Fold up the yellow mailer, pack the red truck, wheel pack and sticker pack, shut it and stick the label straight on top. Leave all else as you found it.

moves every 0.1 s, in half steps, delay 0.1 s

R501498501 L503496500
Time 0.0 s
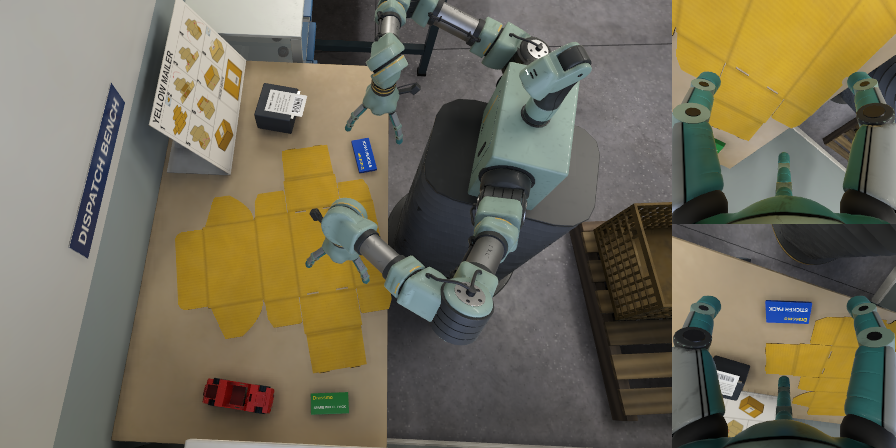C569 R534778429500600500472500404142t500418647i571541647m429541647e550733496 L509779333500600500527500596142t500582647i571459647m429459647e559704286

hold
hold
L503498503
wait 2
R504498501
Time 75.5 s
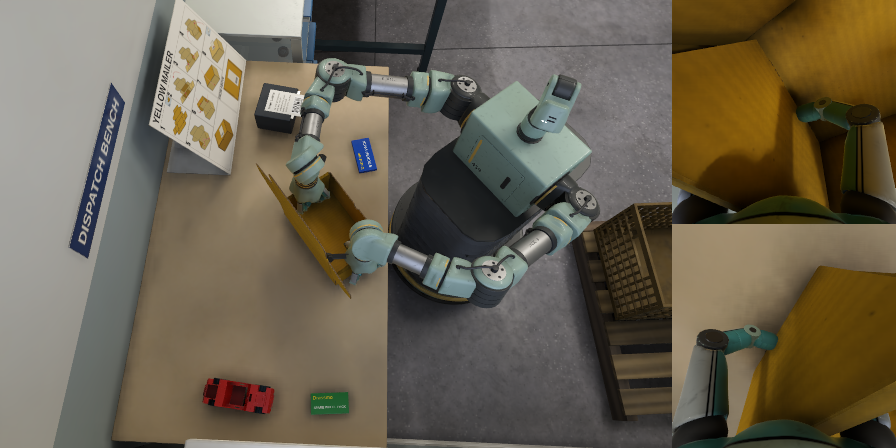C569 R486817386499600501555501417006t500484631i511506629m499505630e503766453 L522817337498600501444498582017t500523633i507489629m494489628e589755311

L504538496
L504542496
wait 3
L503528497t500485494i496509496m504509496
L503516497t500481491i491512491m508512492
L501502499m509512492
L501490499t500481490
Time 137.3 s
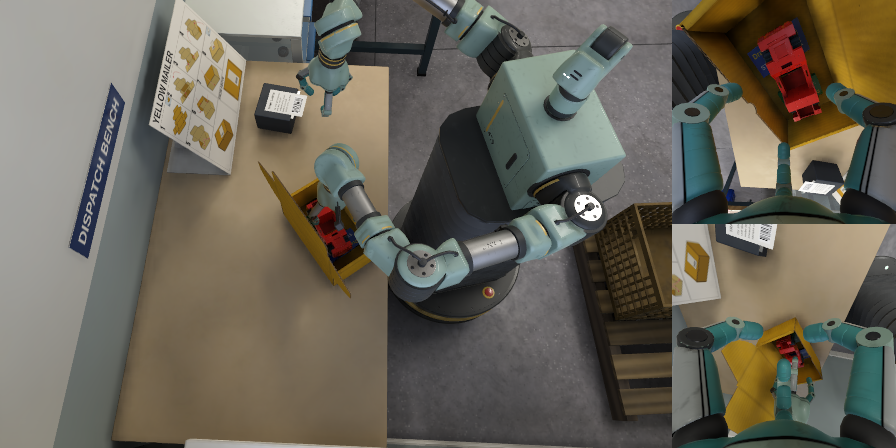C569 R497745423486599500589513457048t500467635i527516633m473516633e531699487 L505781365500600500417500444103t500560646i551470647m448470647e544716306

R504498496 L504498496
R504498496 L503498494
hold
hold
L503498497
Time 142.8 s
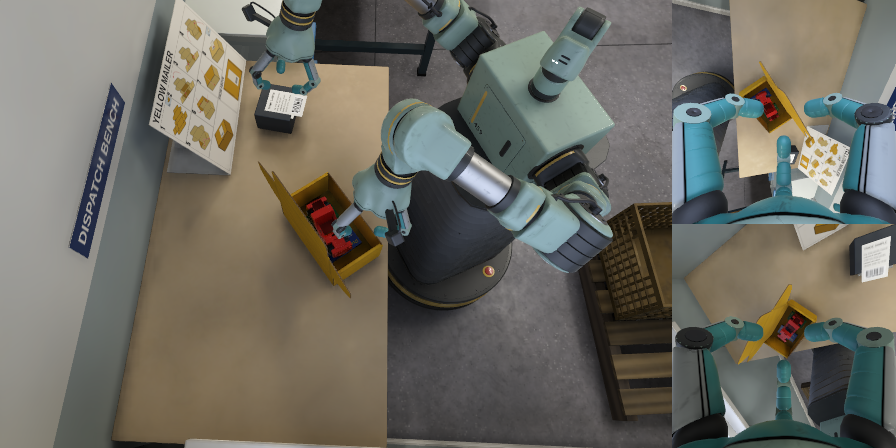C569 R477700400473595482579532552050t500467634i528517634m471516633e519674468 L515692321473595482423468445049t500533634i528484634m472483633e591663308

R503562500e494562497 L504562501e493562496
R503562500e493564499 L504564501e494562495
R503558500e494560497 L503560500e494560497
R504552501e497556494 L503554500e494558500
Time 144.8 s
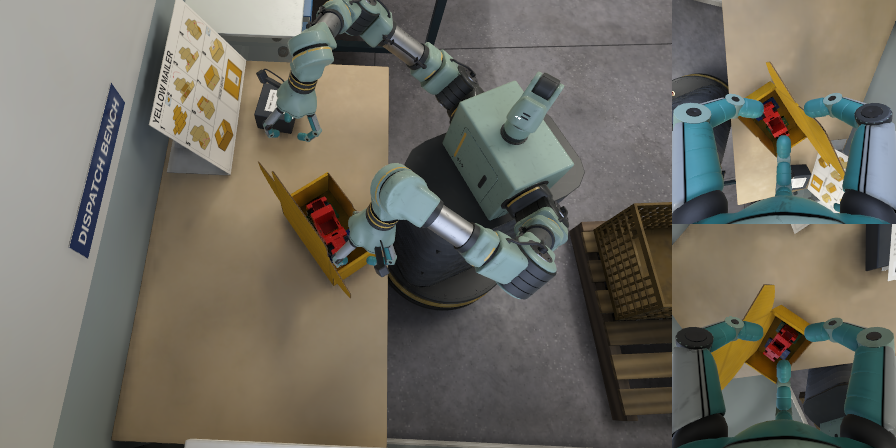C569 R477745400473595482579532552050t500467634i528517634m471516633e518719469 L515737321473595482423468445049t500533634i528484634m472483633e591708307

R503552500e498558496 L503554500e496558502
R504550501e500556494 L503550500e496556504
R504542501e502552491 L503542500e495554509
R503530500e502540491 L503530500e495544512
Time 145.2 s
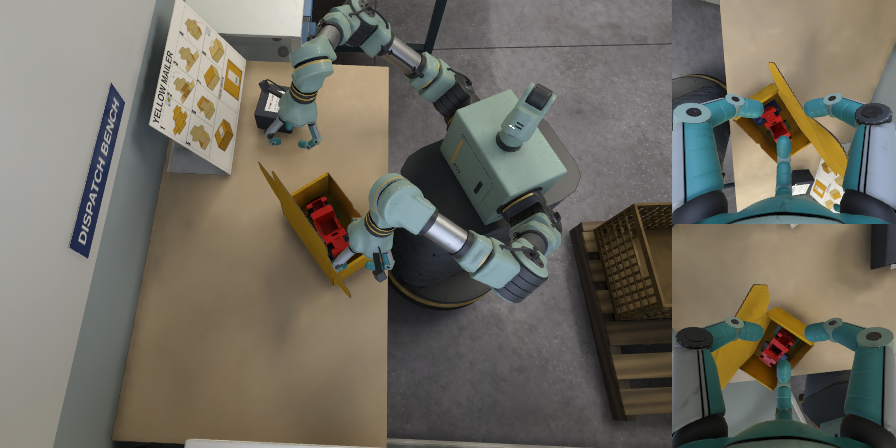C569 R477754400473595482579532552050t500467634i528517634m471516633e518728469 L515746321473595482423468445049t500533634i528484634m472483633e591716307

R503518500 L504518501
hold
hold
hold
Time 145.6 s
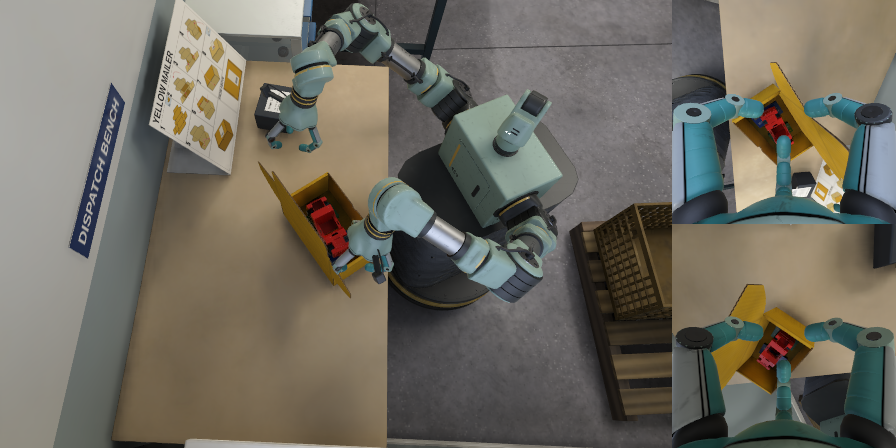C569 R477757400473595482579532552050t500467634i528517634m471516633e519733468 L515749321474595482423468445049t500533634i528484634m472483633e591722308

hold
R471504478 L494520486
R439508457 L486540474
R411514434 L479558461
R407514430 L476562458
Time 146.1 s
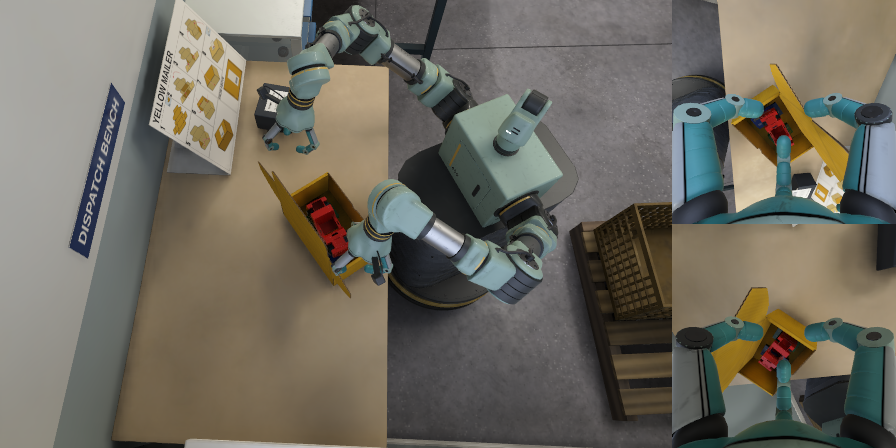C569 R473758398474595482579532552050t500467634i528517634m471516633e518733464 L514752320473595482423468445049t500533634i528483634m472483633e590723306

R433510449 L485544469
hold
hold
hold
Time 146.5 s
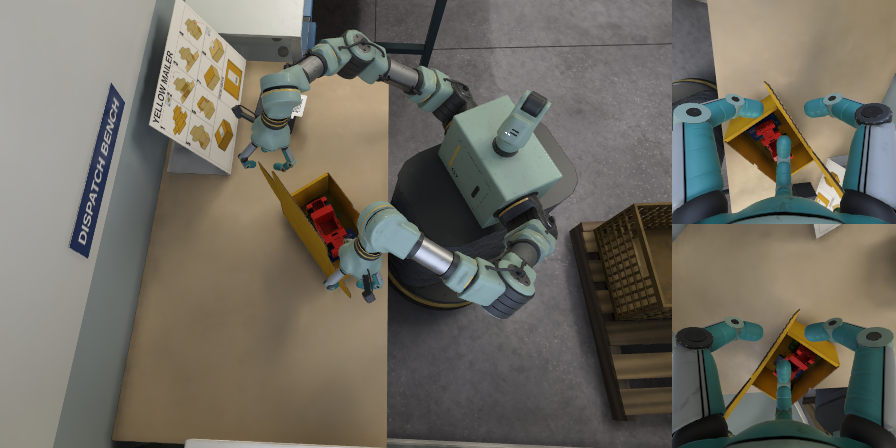C569 R461760388474595482580531552050t500467634i528517634m471516633e516735449 L511760314474595482423468445049t500533634i528483634m472483633e589728302

hold
hold
hold
hold
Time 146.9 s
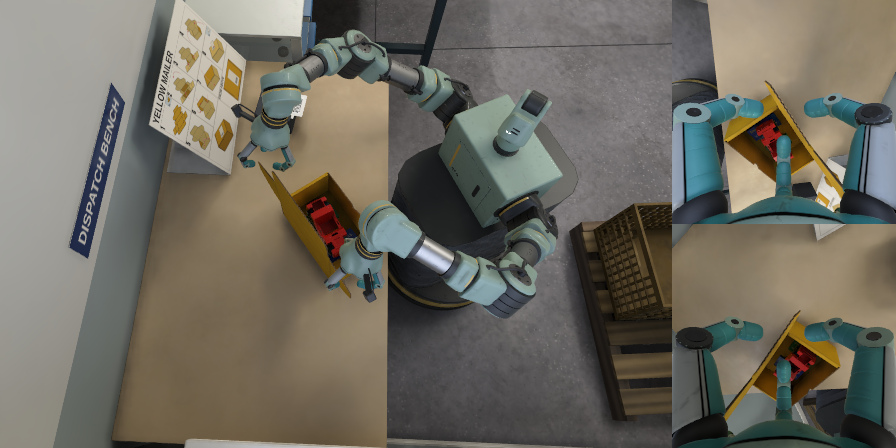C569 R461760389473595482579532552050t500467634i528517634m471516633e516735449 L511760314473595482423468445049t500533634i528483634m472483633e589728302

R501500501 L500498503
hold
hold
hold
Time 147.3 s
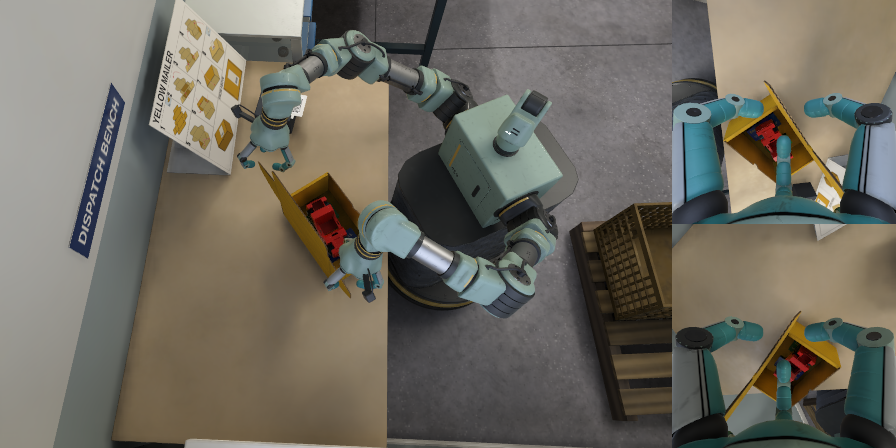C569 R461760389473595482579532552050t500467634i528517634m471516633e516735449 L511760315473595482423468445049t500533634i528483634m472483633e589728302

R501498501
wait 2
R503522500t500505498i496497498m505497499 L503522500t500496498i496503499m504503499
R503546500500502500500 L501548499500502500500
R503568500i496498499 L501570499500504500500t500496499
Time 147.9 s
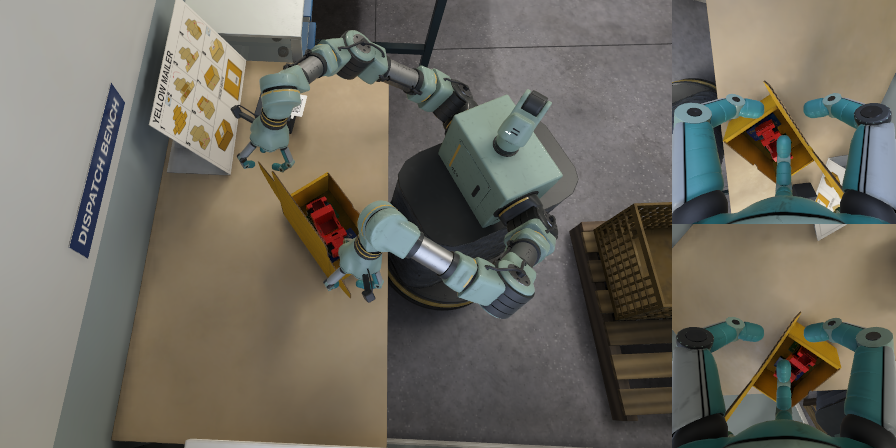C569 R460762388473595482579532552046t500469633i527515633m473515633e516735449 L511762315473595482423468445046t500531633i527485633m473485633e589728302

R503570500497502500500i496498500m505498500 L501572499499504499500i495503500m505503500
R504552501i496498500m504498500 L503550500i495502500
Rt500496501i496497500m504498500 L503526500499502501500t500496500i495502500m504502500
Ri496497500m504497500 Lt500494500i495503500m505502500
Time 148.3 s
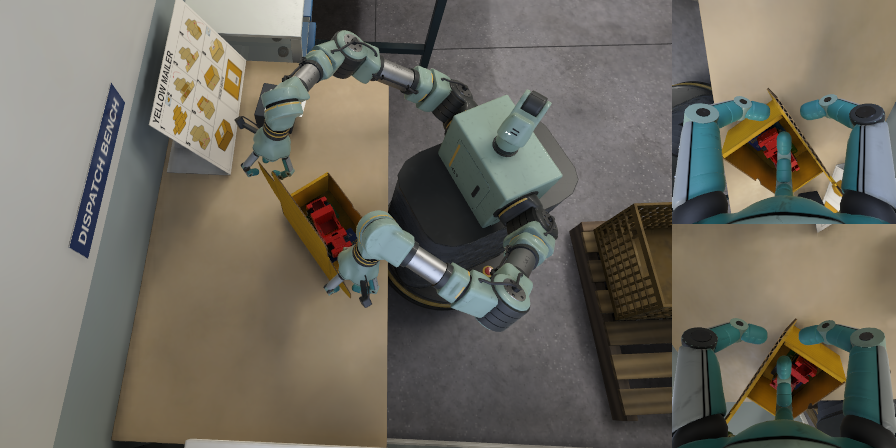C569 R460772388473595482580532550037t500471632i522513633m478513633e512741455 L510772314474595482422468447036t500528633i521488633m478488633e588734296

Ri496498500m504497500 Lt500495500i496503500m505502500
Ri496498500m504498500 Lt500496500i496503500m504503500
Ri496498500m504498500 L501498501t500497500i495503500m504503500
Ri496498500m504498500 Lt500496500i495502500m504503500
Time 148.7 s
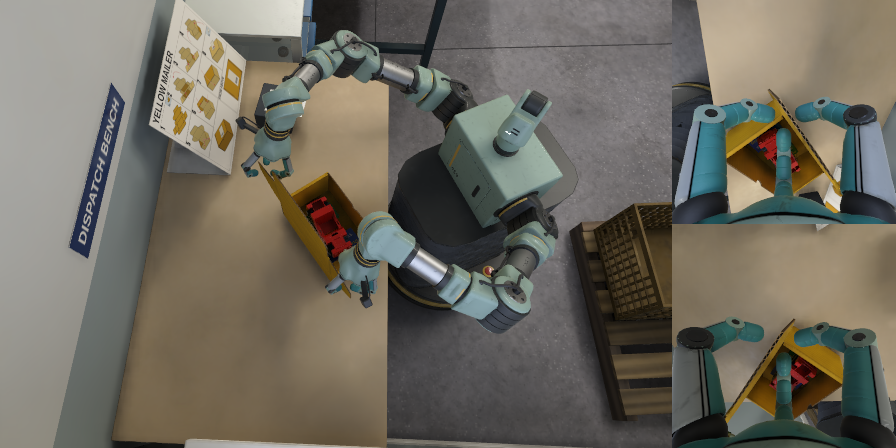C569 R461773388473595481580533550032t500468633i518510633m483510633e511742456 L511773314473594482422467447024t500522633i517491633m483490633e588735295

Ri496498500m504498500 Lt500496500i495503500m505502500
Ri496498500m504497500 Lt500496500i495503500m505502500
R503498500500502500500i496497500m504497500 L504498501500498500500t500495500i495503500m505503500
R506498503497514497500i496497500m504497500 L504498504504486501500t500495500i495503500m505503500
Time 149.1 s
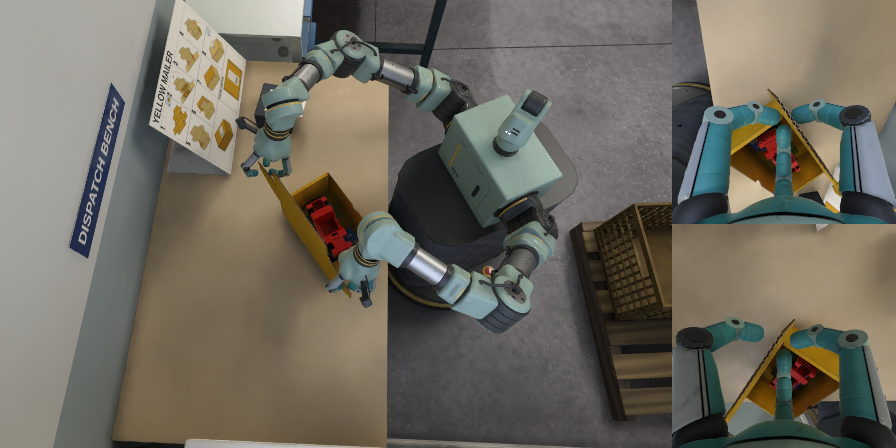C569 R461773389473595481580533550026t500467633i513508633m487507633e511742456 L511773314473594482422467447013t500517633i511494633m488493633e588735295

R509498502493528496500i496497500m505498500 L507498507509472505500t500495500i495503500m505503500
R513496504490538493500i495498500m505498500 L510496510512460508500t500500499i495503499m505503499
R514496505488544492500i495498500m505498500 L512498511513456509500i499501499m505503499
R514496505487544491500i495498500m505497500 L512498511512454508500t500493496i493504494m506505494
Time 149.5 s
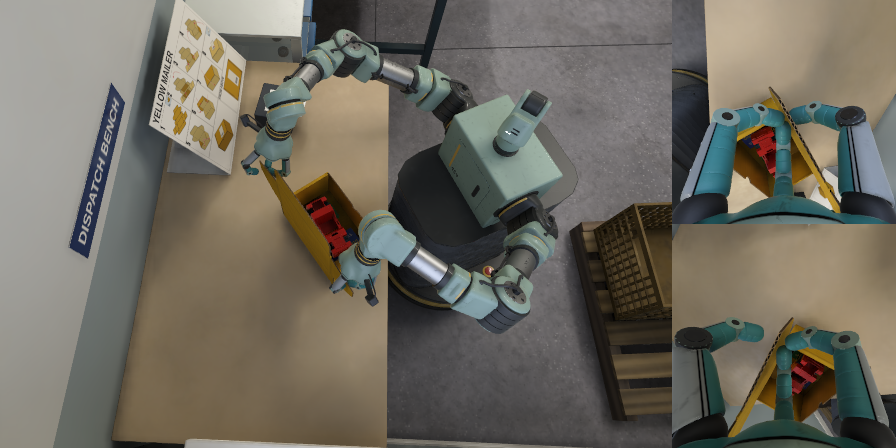C569 R462773389473595482587532537018t500467633i508505633m492505633e511742456 L511773315473595482431468435005t500515634i507496634m493495634e588735295

R514496505487546491500i499499499m501499499 L512498511513454509500t500487492i487507488m512508488
R517496502487544491500t500505498i494497495m506497495 L512496514513454509500t500484489i482510482m516510482
R521498503488544492500t500502499i496498499m503499499 L512496517513454509500m516511484
R524498500488544492500t500503500 L512496519513454509500t500486490i482510484
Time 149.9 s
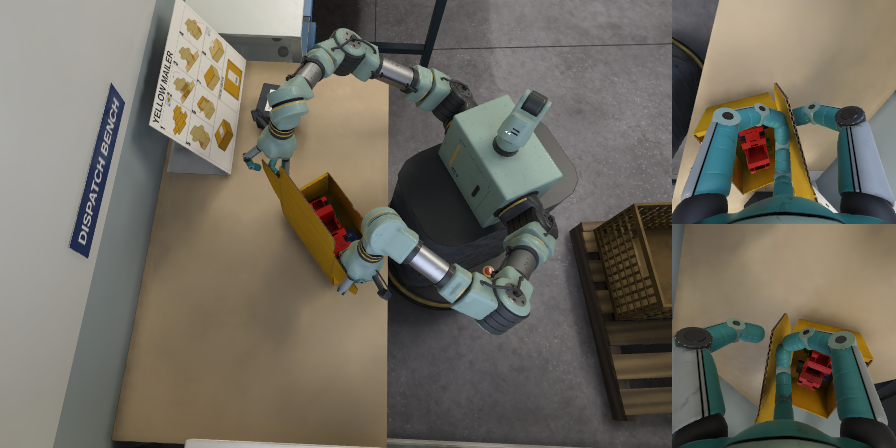C569 R464773389473595482595529512014t500470632i507503633m494502633e511742458 L513773317473595482452470417002t500513632i506497632m496495631e588735295

R526498502487544493500 L512496522513454509500
R526496502486544492500 L511496524513454509500i482509484
R526498502487544491500 L511498524512454508500
R526498502487544491500t500497501i496499497m504499497 L511498524512454508500
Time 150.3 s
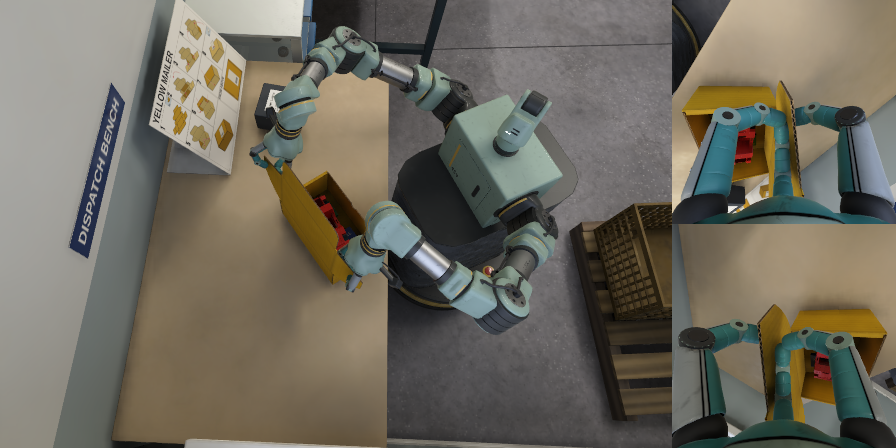C569 R467773390473594482596525486012t500471633i506503634m494502634e511743460 L515773320473595482476475406001t500513632i507498632m497495631e588736295

R527498498487544491500t500503499i489495491m511495491 L509498525513454509500
R530498495487546491500t500510496i483491485m517492485 L507496528513454509500
R531496490487546491500t500514493i480490481m520491481 L504496531513454509500
R533496487488544492500m518493483 L503496532513454509500
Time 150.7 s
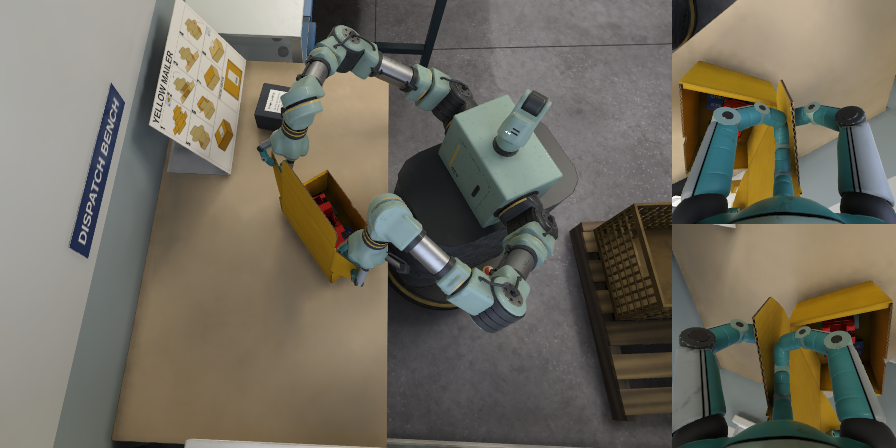C569 R471773389473595481590518461009t500473632i506498632m496498632e511744461 L516773324473595482502482402001t500513632i507498632m497496631e587736295

R532496486488544492500 L501498534513454509500
R532496483488544492500t500511495i477494484m521494484 L500496535513454509500
R530496482487544491500 L497496535513454509500
R529496480487544491500t500510495 L493496534512454511500
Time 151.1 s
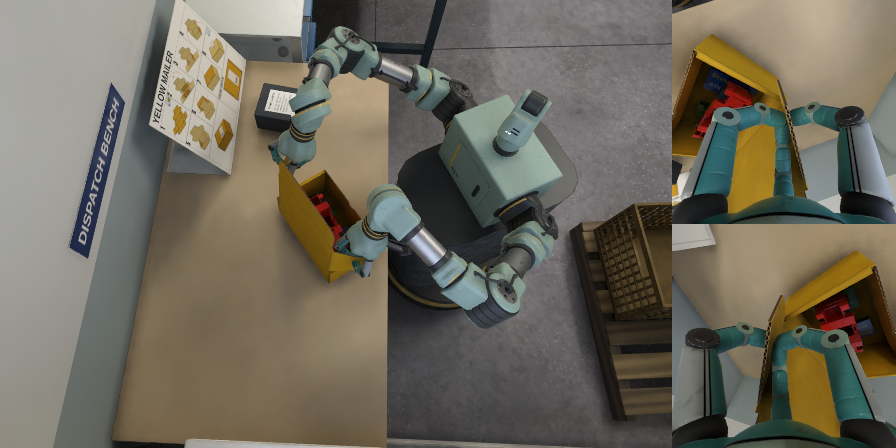C569 R476773387473595482578510439007t500478630i505495632m495496631e511744460 L516773329474595482528489405001t500513632i507498632m496496631e584736297

R526496478488544492500t500511494i478495482e493510475 L490498532512454511500i481508484
R525496476488546492500t500507496i482497487m518496487 L488498530513454509500
R525500476487542496500 L491500530512458511500
R534514493483530506500t500508496i480496485m520495485 L508514532502470518500
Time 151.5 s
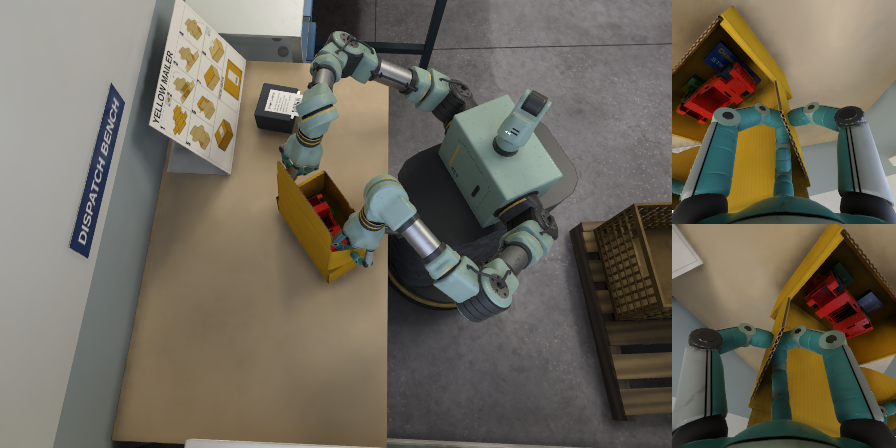C569 R480772384473595482561502421006t500479631i504495633m495496632e510745458 L514773334473595482552498415000t500512632i506497632m496496631e581737300

R546532512478516521500t500509494i479495482m522494482 L531532534490484529500
R551550531476506532500t500505497i483497487m518497488 L547550535480494536500t500487491i482509484
R551562533473502538500t500506497 L549560535475498539500
R544570529473500538500 L544570529475500539500
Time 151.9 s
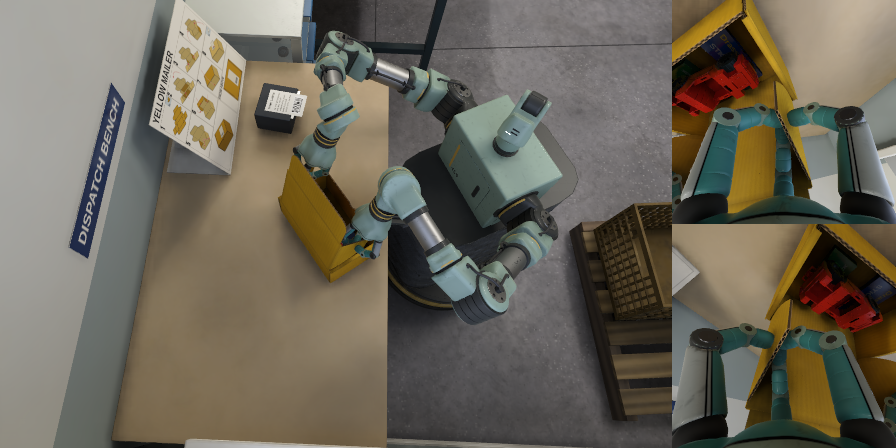C569 R486778385461588474553498415006t500480631i505496633m495496633e508751463 L517778339461588474560502420000t500512632i506497632m496496631e580739299

R538572524476500535500 L536570525477500536500
R526556516483500525500t500507496i481496485m520495485 L525554515484500526500
Rt500508495i479495482m521494483 L514530508
Rt500509494i478494480m523493480
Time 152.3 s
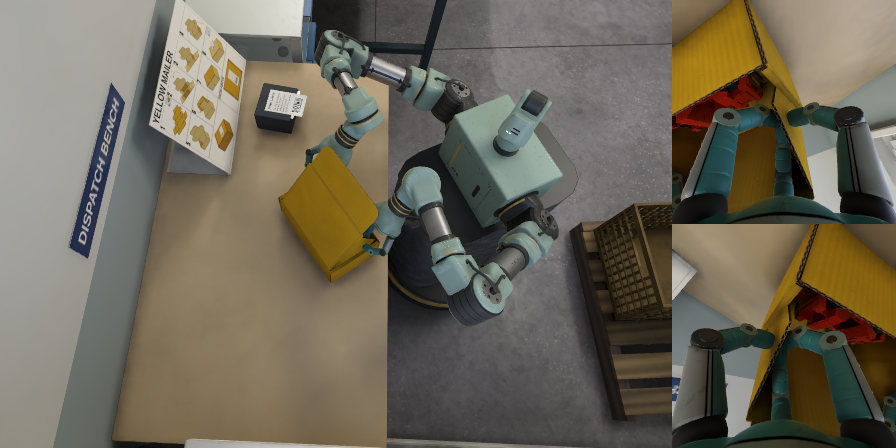C569 R491787389446575463553497415004t500481630i505496633m495497633e505762474 L522788343446576463560504420000t500512632i506497632m495496632e578741299

Rt500509495
hold
Li483510484
Lt500493496i491505493m508505493
Lt500500499i499500500m501500500
Lt500502500i501499500m499499500
Lt500503500i503499500m498499500
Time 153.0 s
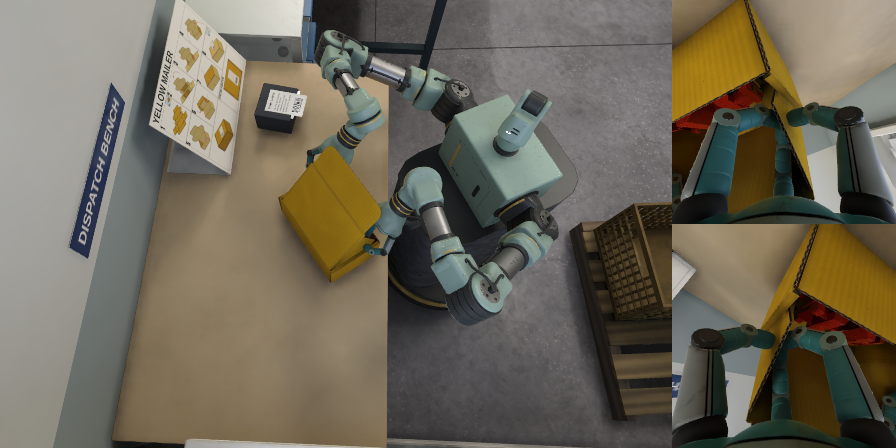C569 R491788389445574462554496416004t500481630i505496633m495497633e505763476 L522788343445575463560504420002t500512632i506496633m494496632e578741299

Lt500504500i503498499m497499499
Lt500508500i508495499m490495499
Lt500515501i515491500m481490500
Lt500518505i520488504m473486503
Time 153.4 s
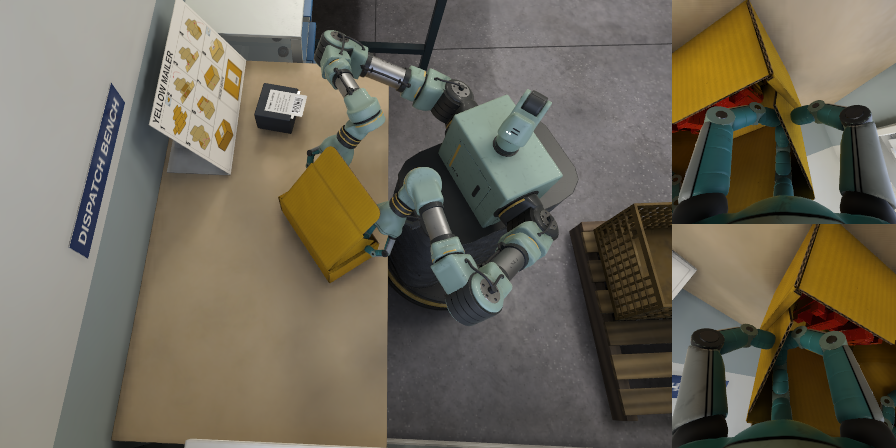C569 R491788389445574462553496415004t500481630i505497633m495497633e505763476 L522789343445575463560504420014t500519632i512493632m489493631e578741299

Rm523493481 Lt500513504m473486503
Lm478489502
Ri478493480 Li504498501m486493501
Lm493497501
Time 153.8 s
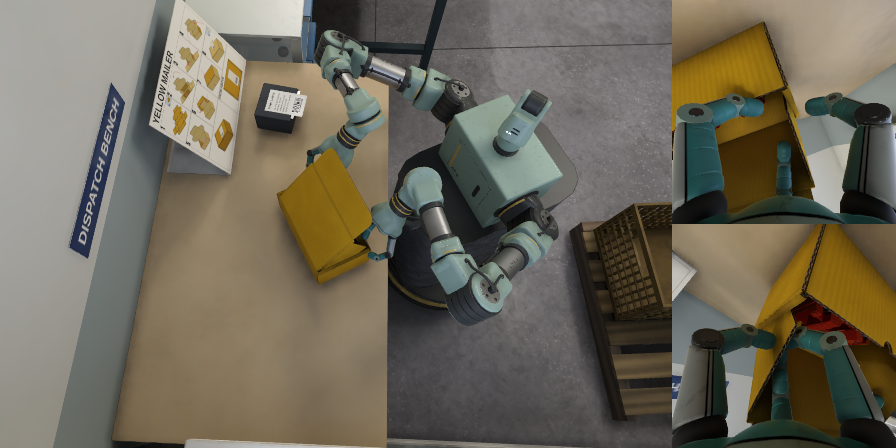C569 R491788389445575462553496415004t500482630i504497633m495497633e505763476 L522789343445575463560504420059t500534636i529483636m461478635e578741299

L510492510499502501500m498500501
L525480526494504503500m502502501
L543468539494506503500m505503501
L556460546m510505501
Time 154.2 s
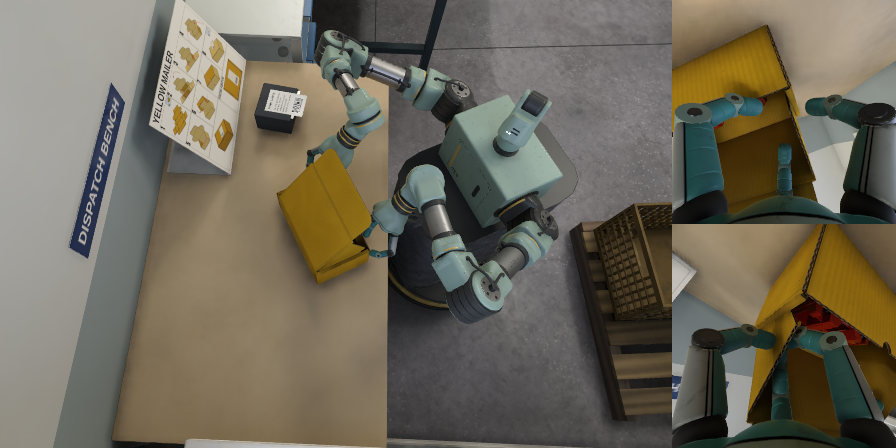C569 R491788389445575462553496415004t500482630i504497634m495497633e505763475 L524787345444574462559503419061t500534636i530483636m458477636e578740300

L550458541493508499500m510505500
L532460533486516492500
L511462526477526487500
L500464524474530484500
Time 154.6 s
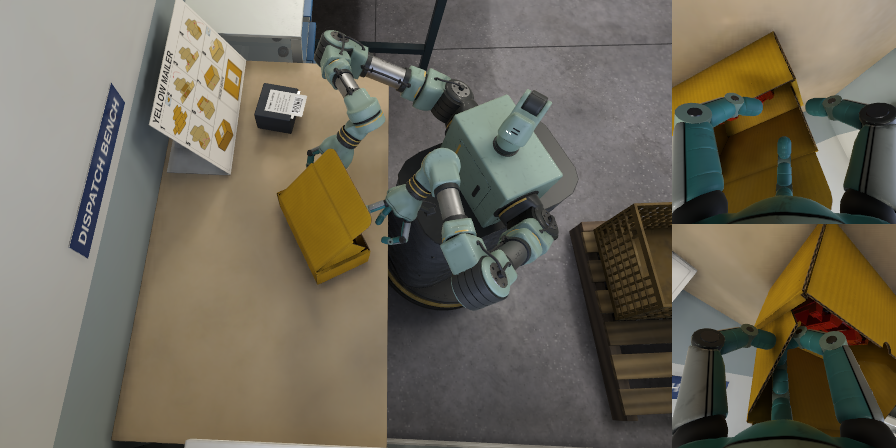C569 R491788389445575462553496415004t500482630i504497634m495497633e505763475 L531781352443573462554498416054t500534636i530483636m468482636e579733306

L495466523472532483500
L497466521471534484500
L498466523470534483500
L498466523470534483500
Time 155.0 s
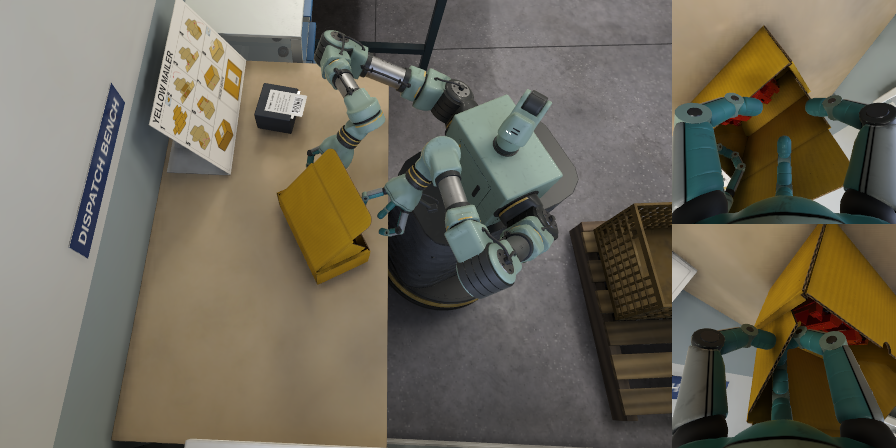C569 R491788389445575462553496415004t500482630i504497634m495497633e505763475 L530776355443572461537480409054t500534636i530483636m469483636e581728311

L497464524471534484500
L495466523471534484500
L495464523471534484500
L497466521471534484500
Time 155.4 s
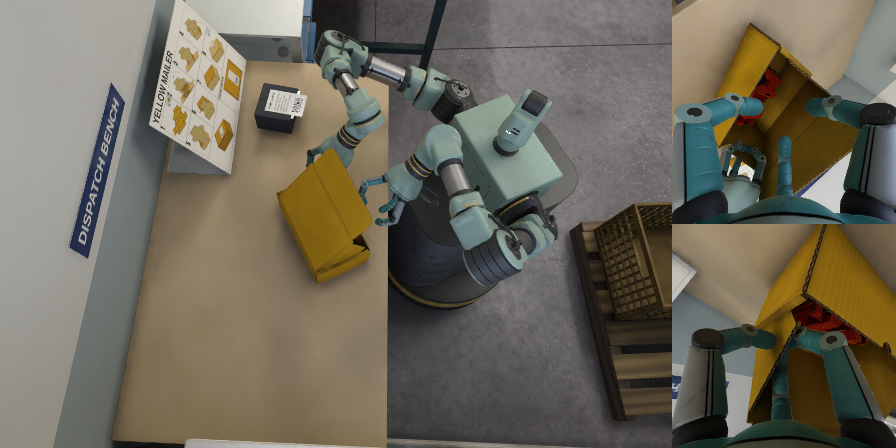C569 R491788389445575462553496415004t500482630i504497634m495497633e505763475 L529770359442571460516462409054t500534636i530483636m469483636e583723316

L498466523471534484500
L498466523471534484500
L497466521470532483500
L495466523470532483500
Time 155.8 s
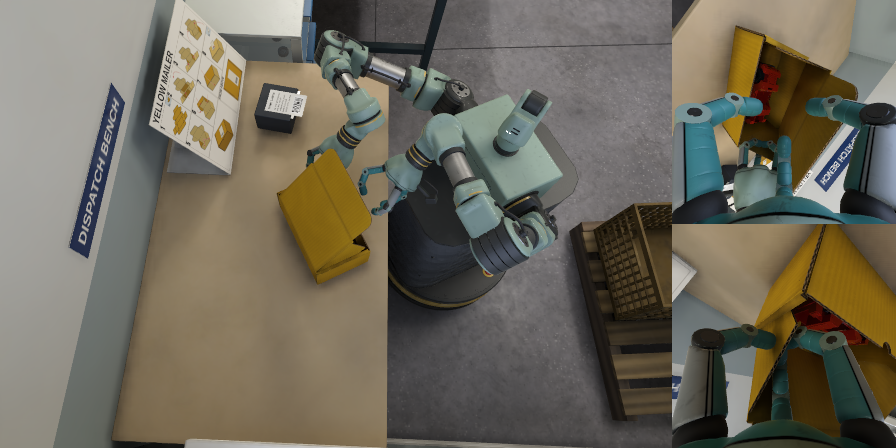C569 R491788389445575462553496415004t500482630i504497634m495497633e505763475 L528765363441570459495447415054t500534636i530483636m469483636e586718320

L495466523470534483500
L497464524471534484500
L498464523471534484500
L498464523471534484500
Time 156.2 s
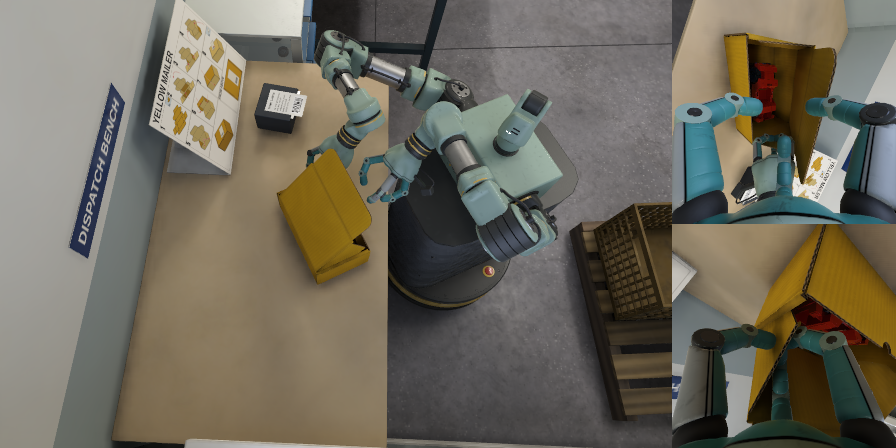C569 R491788389445575462553496415004t500482630i504497634m495497633e505763475 L527760367441569459475435428054t500534636i530483636m469483636e588714326

L497466521471534484500
L497466521471534484500
L497466521472532483500
L497464521471532484500
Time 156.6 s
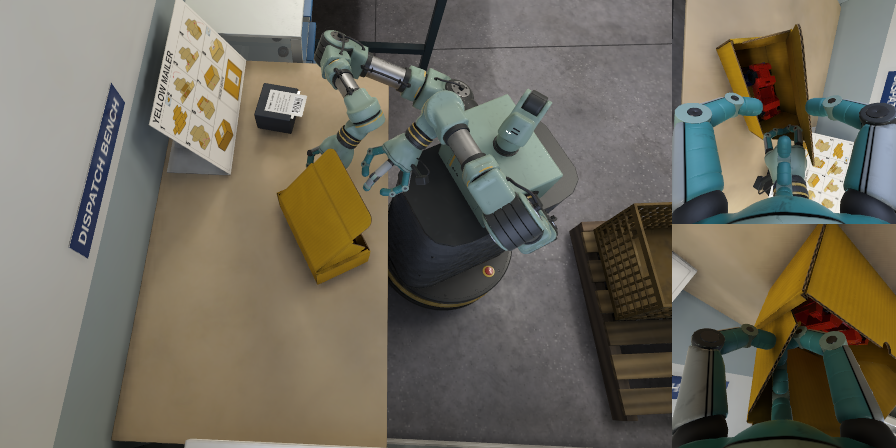C569 R491788389445575462553496415004t500482630i504497634m495497633e505763475 L526755370439568459456428446054t500534636i530483636m469483636e591711330

L499470518477528487500
L500480511484518491500
hold
hold
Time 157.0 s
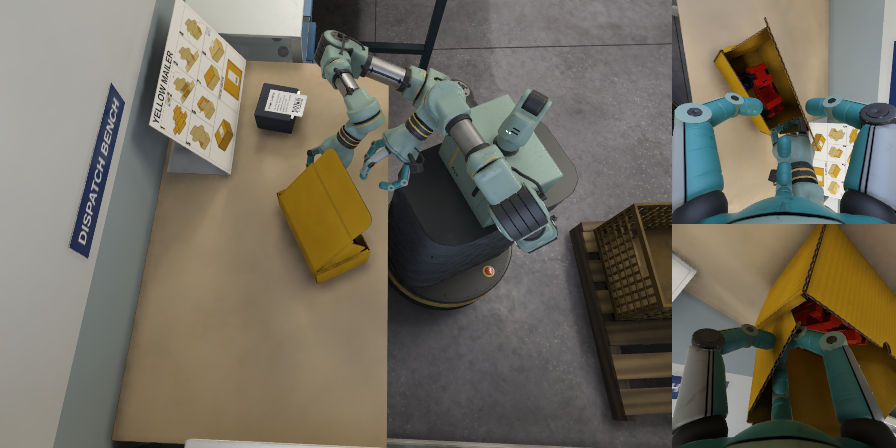C569 R491788389445575462553496415004t500482630i504497634m495497633e505763475 L525750373439568459444426462054t500534636i530483636m469483636e593709334

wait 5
L504496498
hold
hold
L476512473503516497500t500497497i496502497m505502497
L449528450504528496500
L435546440504528496500t500497497m505502497
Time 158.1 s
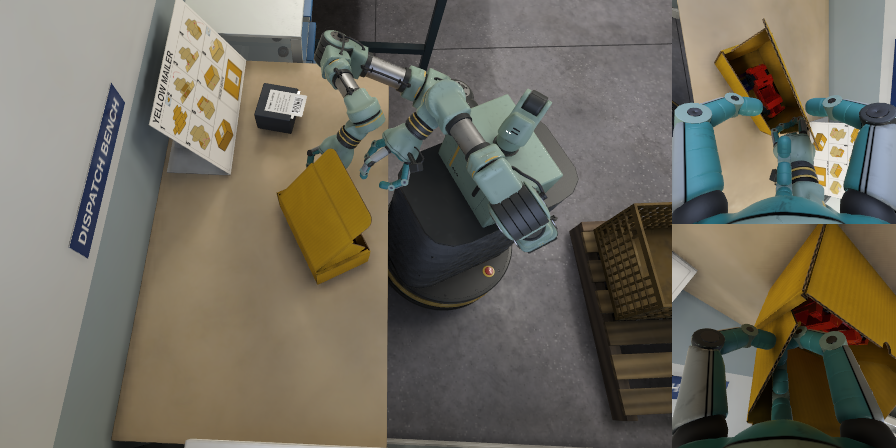C569 R491788389445575462553496415004t500482630i504497634m495497633e505763475 L525750373439568460443427463052t500534636i529483635m470483635e593709334

L441550451503518497500t500498499i497502499m503502499
L465538476t500498499i495503499m505503499
Lt500498500i495503500
Lt500498500i496503500m504503500
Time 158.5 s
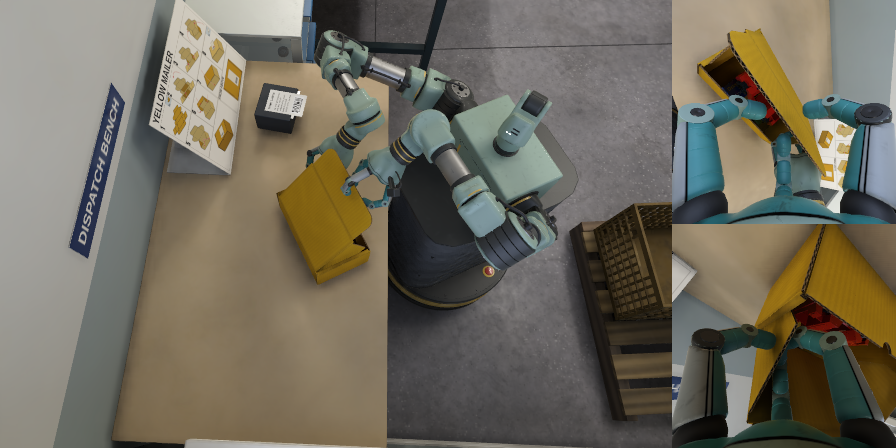C569 R491788389445575463553496415004t500482630i504497634m495497633e505763475 L515758365436570469437429469042t500530633i525486633m475486633e587716322

L501498499t500498500i496502500m504503500
Lt500494500i495503500m504502500
Lm504502500
Lt500495500i496503500m504502500
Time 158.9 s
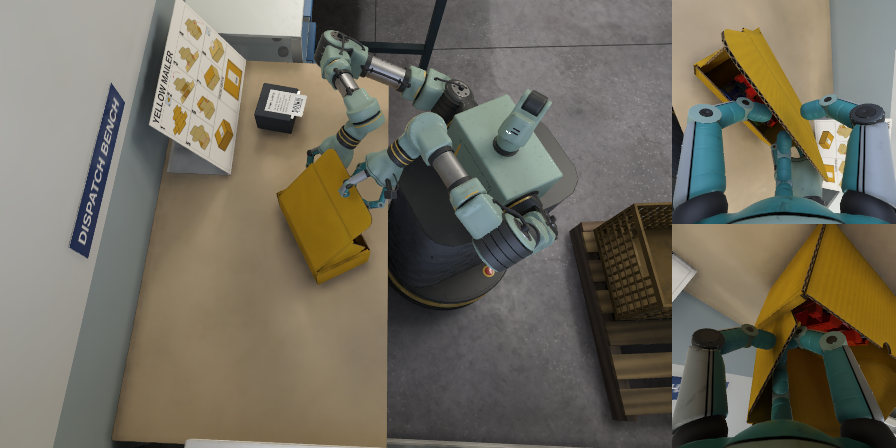C569 R491788389445575463553496415004t500482630i504497634m495497633e505763475 L515759365436570469437429470032t500527633i519489633m480489632e587717322

L503498500t500496500i495503500m504502500
Lt500496500m504502500
Lt500496500i495502500m504502500
Lt500495500i495502500m504503500
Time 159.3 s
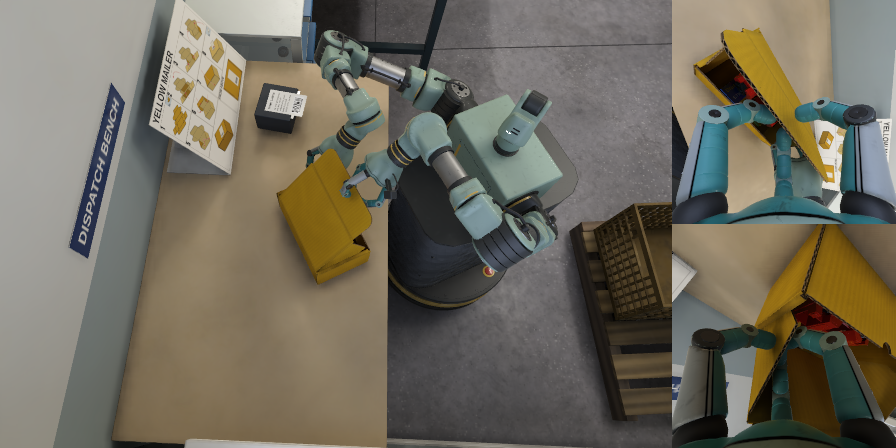C569 R491788389445575463553496415004t500482630i504497634m495497633e505763475 L514759365436570469437429469021t500521633i514492633m485491633e587717322

Lt500495500i495503500m504503500
Lt500495500i495503500m504503500
Lt500495500i495503500m504502500
Lt500495500i495503500m505502500
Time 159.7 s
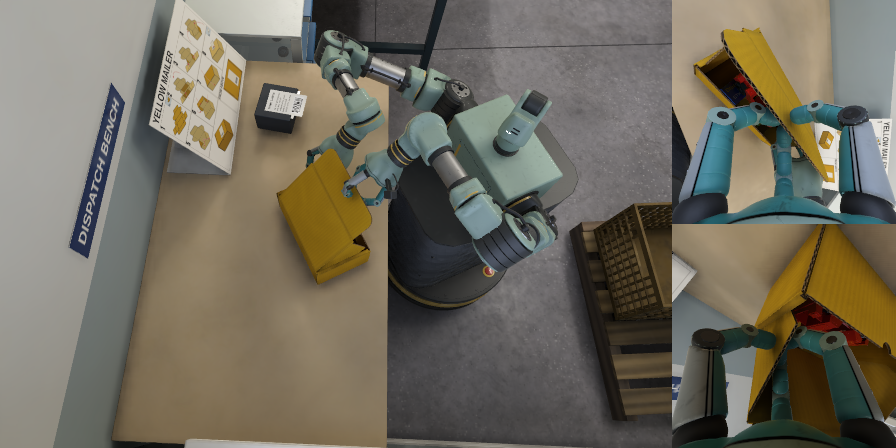C569 R491788389445575463553496415004t500482630i504497634m495497633e505763475 L514759365436570469437429470009t500515633i509495633m489494633e587717322

Lt500495500m505502500
Rt500504498i488496491m513496491 Lt500500499i497502499m505503500
Rt500501500i499500500m501500500 Lt500497497i495503496m504502497
Rt500498500i501501500m499501500 Lt500491493i488507489m510506490
Rt500497500i502501500m498501500 Lt500486490i482510483m516509484
